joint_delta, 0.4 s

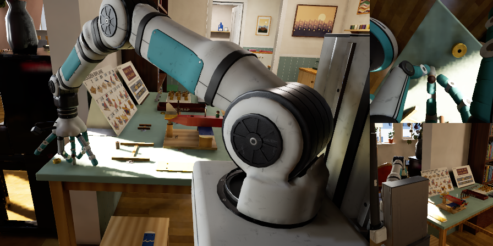R joints 43 61 61 0 57 62, 561 -475 32, 0 0 -100, -27 -96 0, 19, tips 0 -17 146, 113 -37 129, 11 14 147, -10 14 147, -113 -37 129. Torso joints 709. Base. Camera 195 321 455, -2 -94 -34, -100 1 4

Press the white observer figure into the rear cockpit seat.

R500500500500500500481t500508500i501500500m494493500r505494500l500501500 B500500500
